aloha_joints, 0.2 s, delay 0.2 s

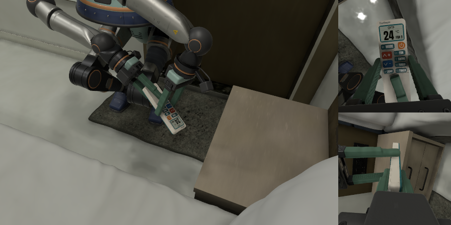R joints 59 -15 -90 63 -121 24 -99, 397 328 164, 17 84 -51, 8 -53 -85, 18. L joints 95 -16 116 104 101 82 -21, 411 359 153, 17 -29 -94, 91 -32 26, 51. Torso joints 62. Camera 919 572 691, -65 -26 -71, -39 92 2
[1.664, -0.278, 2.019, 1.812, 1.771, 1.435, -0.364, 0.64, 1.030, -0.259, -1.577, 1.091, -2.116, 0.421, -1.729, 0.23, 0.062]

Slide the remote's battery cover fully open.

[1.665, -0.276, 2.019, 1.810, 1.769, 1.438, -0.364, 0.52, 1.026, -0.220, -1.563, 1.165, -2.176, 0.449, -1.673, 0.19, 0.062]
